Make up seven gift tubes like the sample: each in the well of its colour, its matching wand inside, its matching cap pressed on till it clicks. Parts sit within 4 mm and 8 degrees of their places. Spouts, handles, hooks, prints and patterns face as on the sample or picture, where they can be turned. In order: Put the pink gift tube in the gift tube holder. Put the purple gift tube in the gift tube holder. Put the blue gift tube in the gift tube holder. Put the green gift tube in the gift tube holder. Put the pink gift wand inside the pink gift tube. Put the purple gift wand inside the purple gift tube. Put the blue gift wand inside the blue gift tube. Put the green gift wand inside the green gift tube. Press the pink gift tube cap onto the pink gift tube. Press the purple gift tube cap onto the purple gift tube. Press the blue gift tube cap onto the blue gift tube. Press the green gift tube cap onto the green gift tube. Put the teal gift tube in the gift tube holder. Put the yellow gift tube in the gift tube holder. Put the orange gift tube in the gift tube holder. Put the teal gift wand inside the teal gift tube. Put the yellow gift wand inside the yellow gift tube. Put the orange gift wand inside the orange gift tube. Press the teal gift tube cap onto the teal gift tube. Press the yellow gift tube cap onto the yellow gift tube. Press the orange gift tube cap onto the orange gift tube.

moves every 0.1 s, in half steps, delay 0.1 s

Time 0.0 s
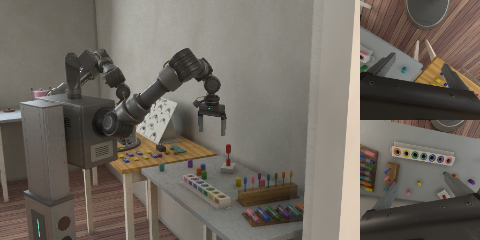C512 R529614696500600500425500566110e501533640 L426628750500600500424500565110e392539799

hold
B500500495
B500500481
R500500498 B500500463
R500500494 B500500447
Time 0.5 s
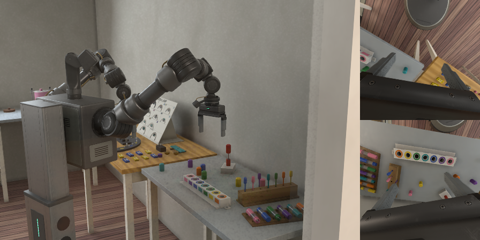C512 R529614691500600500427500568110e500533638 L427628748500600500427500568110e394539798

B500500437
R500500494 B500500433
L500500498 B500500436
B500500446
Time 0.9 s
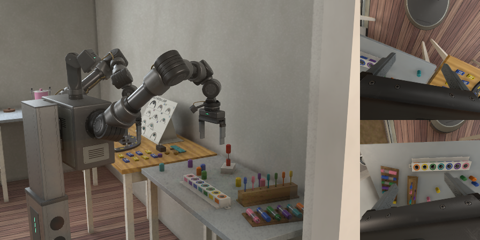C512 R525614658500600500442500582110e485534611 L438628735500600500442500581110e416539790

B500500460
B500500479
R500500506 L498500504 B505500493
R502500508 B517500497
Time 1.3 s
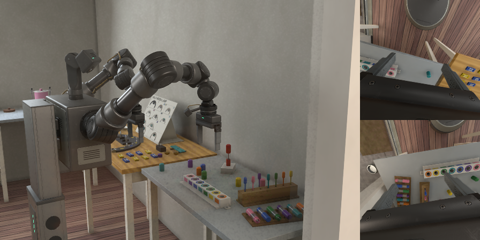C512 R522614646500600500449500586110e478534602 L441628729500600500448500586110e424539786

R504500508 L502500506 B532500492
B546499487
B555499484
B557499484
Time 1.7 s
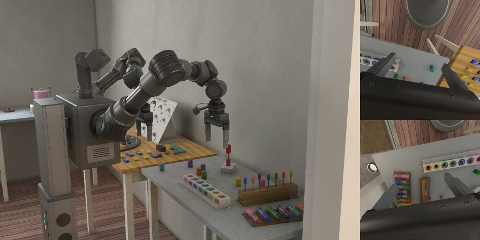C512 R533613650500600500451500587110e487533606 L454628735500600500451500587110e436539792

B555499486
B547499487
B534500491
B517500496
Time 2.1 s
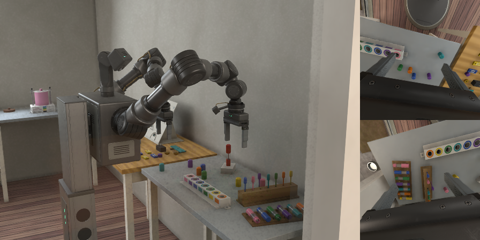C512 R551614654500600500455500589110e502533613 L476628743500600500454500589110e460539800

hold
hold
hold
hold
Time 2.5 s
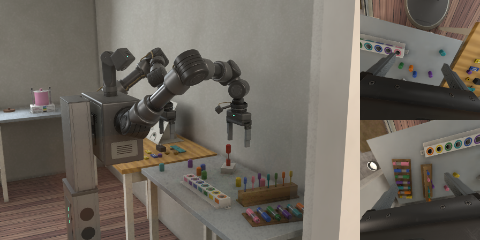C512 R552613654500600500455500589110e506533614 L477628743500600500455500589110e465539801

hold
hold
hold
hold
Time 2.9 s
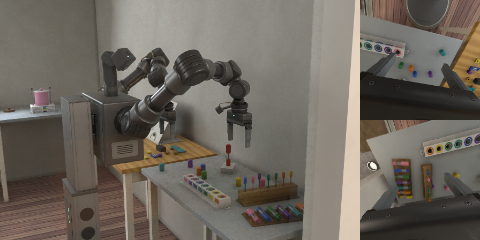C512 R553614654500600500455500589110e506533614 L478628743500600500455500589110e465539801

L498498500
R500490500e500490500 L500490500e500490500
R502476500e500476500 L502476502e500476500
R500460500e500460500 L500460500e500460500
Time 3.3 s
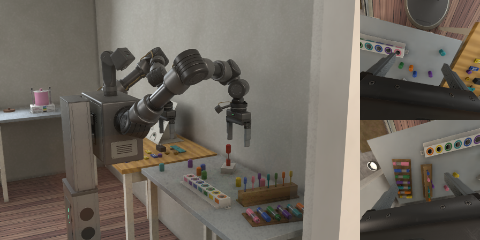C512 R553613654500600500455500589110e505533614 L477627743500600500455500589110e464539801

R498448500e498452502 L498448500e498450500
R498440502e496446504 L498440500e494446500
R498446502e498450502 L498446500e496450502
R500452502e500454500 L500454502e500454500
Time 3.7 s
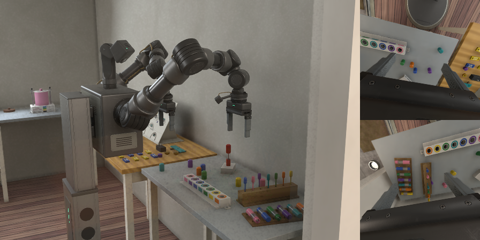C512 R553602654500600500455500589110e505524614 L477616743500600500455500589110e464530801

R500458500e502456498 L500460502e502456500
R500454498e500454500 L500456500e502454500
R500454498e500454500 L500454500e500454500
R498452500e500454500 L498452500e500454500
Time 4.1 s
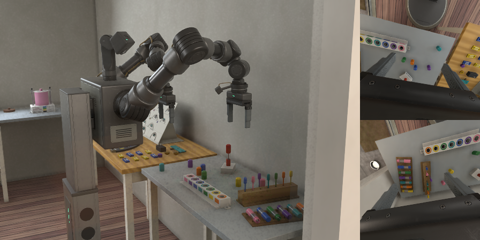C512 R553593654500600500455500589110e505515614 L477608743500600500455500589110e464520802

R498454502e500454500 L498454500e500454500
R500458502e502456500 L500458500e502458498
R500470500e504464498 L500470500e508466498
Re504478496 Le506480498
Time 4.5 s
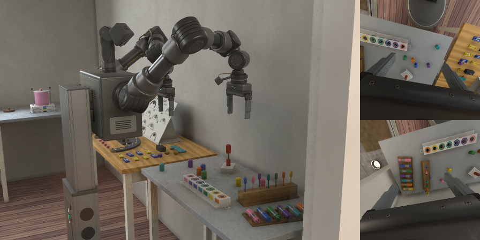C512 R553584654500600500455500589110e505504614 L477598743500600500455500589110e464510801

R500496500
hold
hold
hold
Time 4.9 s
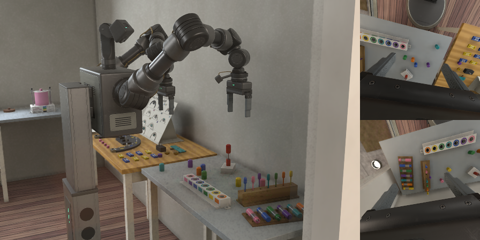C512 R553584654500600500455500589110e506503614 L477598743500600500455500589110e465509801

hold
L496492512
L491486526
L480474551
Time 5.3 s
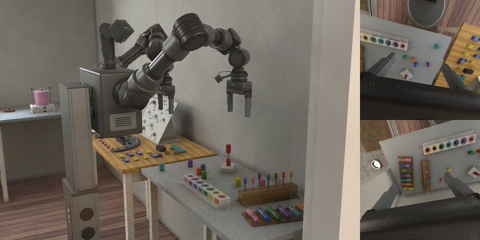C512 R553584654500600500455500589110e506503614 L477597744500600500455500589110e464509802

L469464573
L465456587
L463454593
L463456593
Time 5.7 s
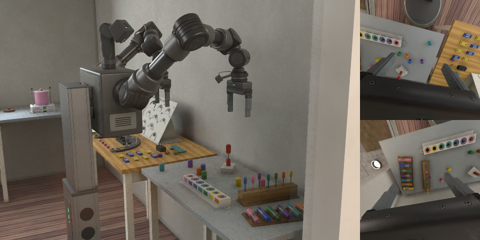C512 R553584654500600500455500589110e506503614 L471590758500600500455500589110e456505815

L463458593e411484585
L465464591e411490577
L465470585e408486565
L474484565e424484543
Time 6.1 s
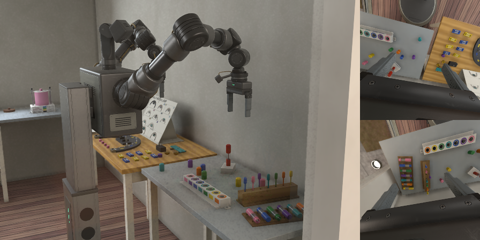C512 R553584654500600500455500589110e506503614 L463582778500600500455500589110e434502834

L482494543e449488524
L493500520
hold
hold
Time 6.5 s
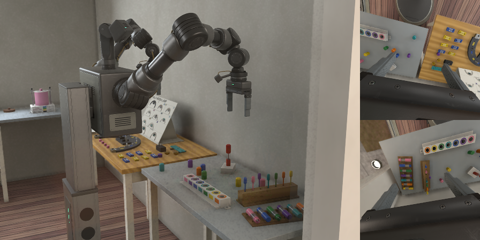C512 R552583655500600500455500589110e506503614 L461581784500600500455500589110e428501838

L500500500
hold
R498500500
R500502496502496500500
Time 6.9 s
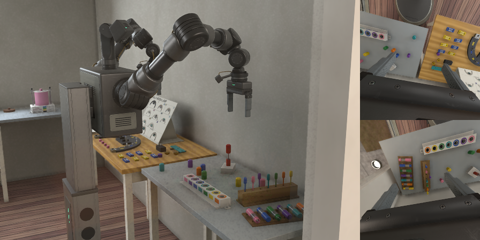C512 R553584654500600500455500589110e506503614 L461581784500600500455500589110e428501838

R502508488506490498500
R507514480512482496500
R507520474516476495500
R505528470520468493500
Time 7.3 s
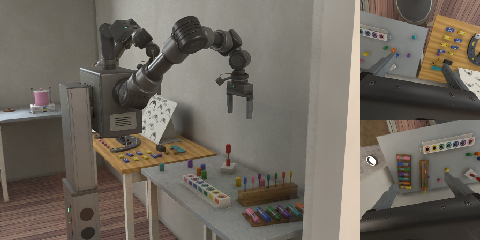C512 R553585652501600505448496585110e505506610 L461581784500600500455500589110e428501838

R505536470524460489500e477556427
R507548476529454485500e475570423
R507556486531448481500
R506566498533442475500
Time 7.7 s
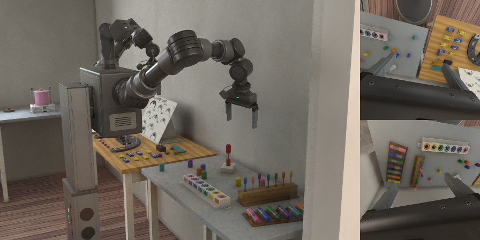C512 R555593647505597523426488566110e501516596 L461581784500600500455500589110e428501838

R505572514533438469500
R507574534535436463500e488628444
R506572556536434459500e497630462
R503568578534434455500e507640476
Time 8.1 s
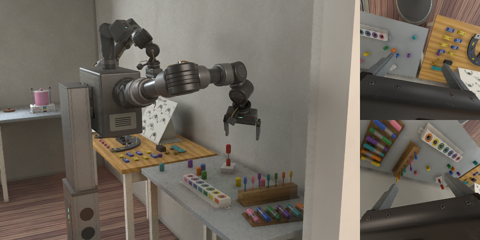C512 R556609652509585552402498521110e498546581 L461581784500600500455500589110e428501838

R502560596534436451500
R500548608534440447500e516636505
R498536616532446447500e521628519
R497524624530450447500e531616533
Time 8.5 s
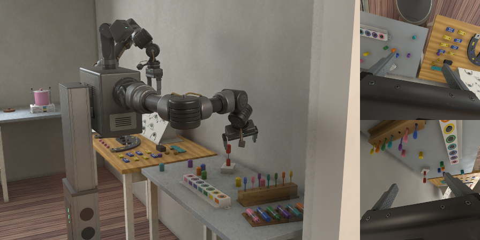C512 R556619673509567574406531483110e501573581 L461581784500600500455500589110e428501838

R494514618526456449500e531596539
R490506610524462453500e528582541
R486500596520468459500e525566539
R487496578517476467500e521550535
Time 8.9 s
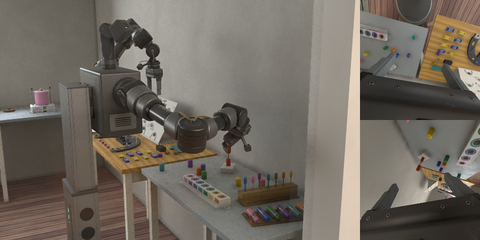C512 R554621694506551586428562468110e506590589 L461581784500600500455500589110e428501838

R490494558513482476500e515536527
R493496536509490484500
R497498518
hold
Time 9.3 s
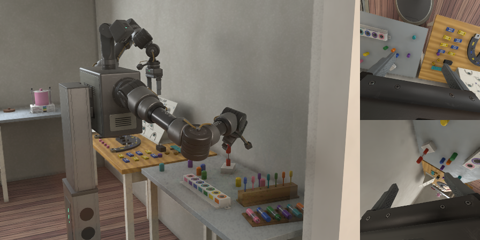C512 R552620703505545589439572467110e509595593 L461581784500600500455500589110e428501838

hold
hold
R501508484496500504460
R505520468494502510460
R510538440487506518460
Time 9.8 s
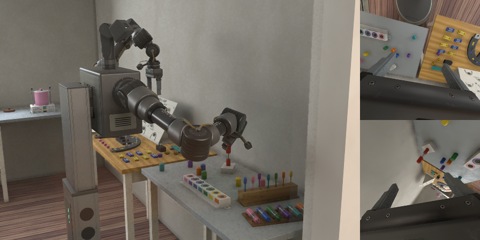C512 R553621701504546589438571466100e508594592 L461581784500600500455500589110e428501838

R513554416483508521460
R514564400479510525460
R514568394477512527469
R516566397477512527500
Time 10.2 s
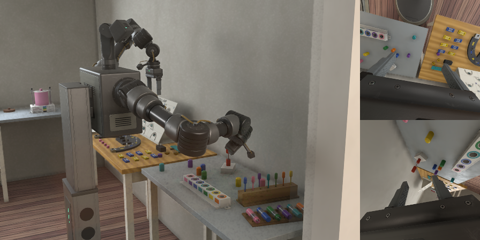C512 R555632685501557582426556462042e505588587 L461581784500600500455500589110e428501838

R516566399477512525500
R516566399477514525500
R516568397475514525500
R516568397475516525500
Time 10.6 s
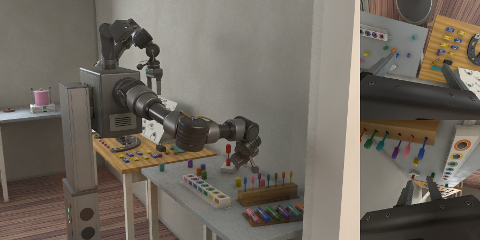C512 R558644667498567574416539462033e505585586 L461581784500600500455500589110e428501838

R516570397475516523500
R516572397473516521500
R516572399473516521500e529508527
R514572402473516521500e537500531
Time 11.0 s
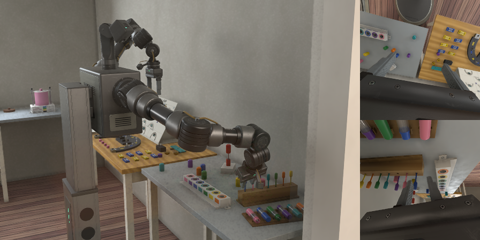C512 R561657647494577563408519467033e508587589 L461581784500600500455500589110e428501838

R515570409475518519500e541498536
R513556432479514513500e535500531
R508540456486508509500e525498527
R503522480492504504500e514502513
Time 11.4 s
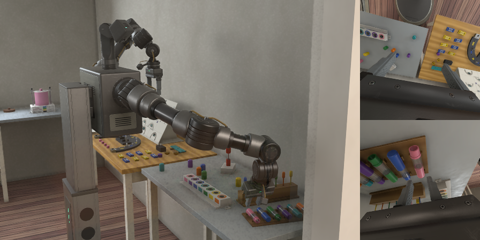C512 R564671628489586551403502477033e516587597 L461581784500600500455500589110e428501838

Re504504504
hold
hold
hold
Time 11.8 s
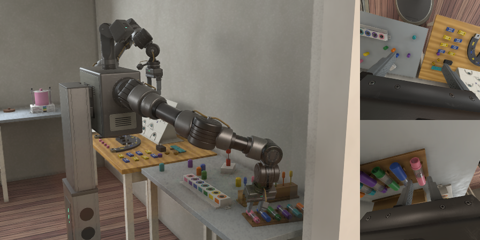C512 R564673627489587549402500478033e516587597 L461581784500600500455500589110e428501838

hold
R500518502
R498534502
R498542502
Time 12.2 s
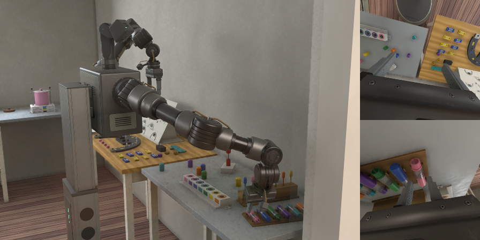C512 R564676627489587549403500477033e517589598 L461581784500600500455500589110e428501838

R500532500
R500518500
R500506500
hold
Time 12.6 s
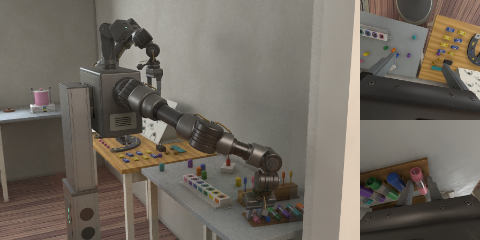C512 R564680627489587549403500478033e517591600 L461581784500600500455500589110e428501838

hold
R500500500500500500486
hold
hold
hold
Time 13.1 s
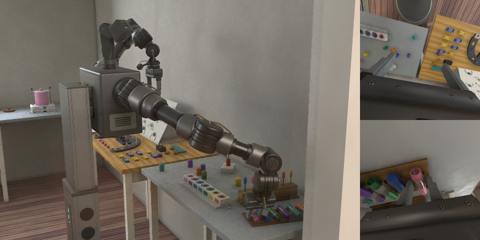C512 R564681627489587549403500478027e518592600 L461581784500600500455500589110e428501838

hold
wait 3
R500482500
R500466502500498500500
R494458510502490494500
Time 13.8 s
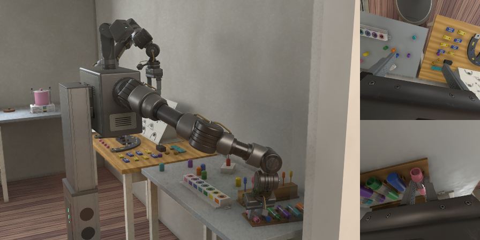C512 R565679627489587549403500478021e517590599 L461581784500600500455500589110e428501838

R487464522506480488500
R479472533511470484500
R476478541513466482500
R474480547513464480500
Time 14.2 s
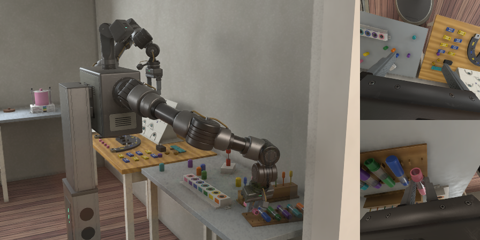C512 R562672632488585551407509464021e513586594 L461581784500600500455500589110e428501838

R472482547511466478500
R472484549513466478500
R472486547513466478500
R472488547513466478500
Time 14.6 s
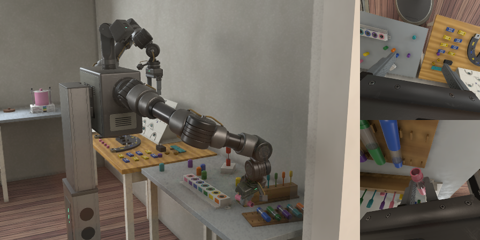C512 R556669641488583555421525445021e510584590 L461581784500600500455500589110e428501838

R474488547513466478500
R472490549513468478500
R474488549513468476500
R472490549513468476500
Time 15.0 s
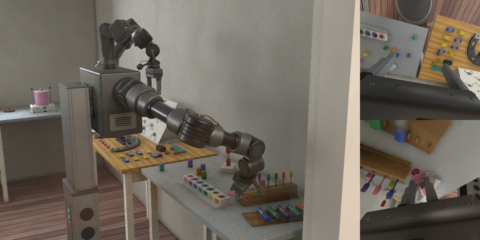C512 R552667649487580558437539433021e508583588 L461581784500600500455500589110e428501838

R472490549513466476500
R472490547513468476500
R472490547513468476500
R472492547513470474500
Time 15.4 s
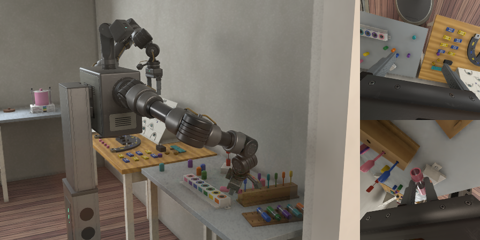C512 R546665660486577562464555425021e507583587 L461581784500600500455500589110e428501838

R472492549513470474500
R472492549513470474500
R472492549513470474500
R472492549513470474500
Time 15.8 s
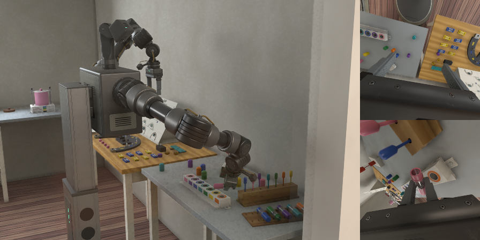C512 R541664668486574566487564425021e506583587 L461581784500600500455500589110e428501838

R472492547513470474500e506502504
R472492547513470472500
R472492549513470472500 L500500500
R472492549513472472500
